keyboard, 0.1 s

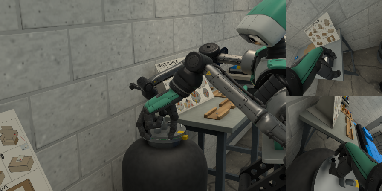R 62 527 1524, 1 100 0, 70 0 71, 13, tips 17 28 106, 18 67 108, 6 44 74, -10 41 66, -21 40 59. L 34 336 851, 1 100 1, 99 -1 -16, 44, tips 15 -17 125, 24 -76 125, 6 -77 125, -10 -40 66, -22 -39 60. Base. Camera 567, -1 26 97, 100 3 0

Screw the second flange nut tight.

R> q12 x1 L> x1
